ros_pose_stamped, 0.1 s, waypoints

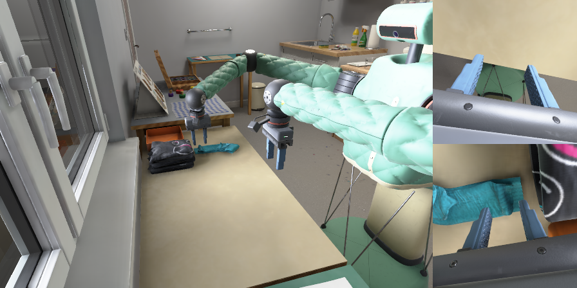R 767 -343 50, -2 0 -100, 100 -1 -2, 40. L 603 94 162, 0 0 -100, 0 -100 0, 60. Base. Camera 937 738 577, -20 -87 -45, -97 24 -4
right_pose: {position: {x: 0.7673, y: -0.3435, z: 0.0501}, orientation: {x: -0.710, y: -0.704, z: 0.008, w: 0.007}}
right_gripper: {position: 0.0400}
left_pose: {position: {x: 0.6031, y: 0.0938, z: 0.1619}, orientation: {x: 1.000, y: -0.002, z: 0.002, w: 0.000}}
left_gripper: {position: 0.0597}
base: {forward: 0.0000, left: 0.0000, turn_left: 0.000}

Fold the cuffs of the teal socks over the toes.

right_pose: {position: {x: 0.7722, y: -0.3447, z: 0.0401}, orientation: {x: -0.710, y: -0.704, z: 0.007, w: 0.006}}
base: {forward: 0.0001, left: 0.0007, turn_left: 0.000}
